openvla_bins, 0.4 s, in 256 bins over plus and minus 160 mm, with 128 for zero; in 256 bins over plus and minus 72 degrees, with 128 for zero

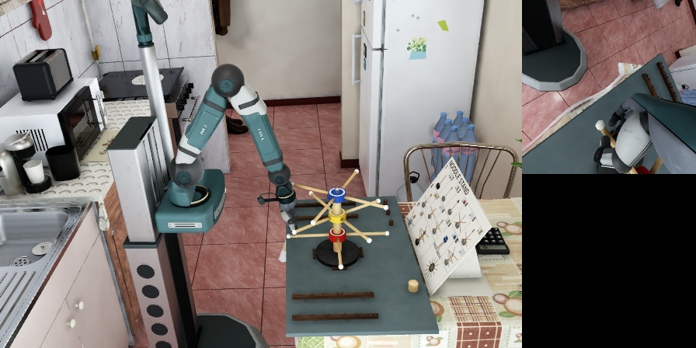R 116 215 1816, 31 94 -16, 6 14 99, 12, tips 17 28 106, 17 66 107, 7 44 74. Base. Camera 1192, -8 -87 -50

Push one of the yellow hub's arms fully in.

117 103 103 133 147 137 31 128 128 128 128 128 128 128 128 128 128 128 128
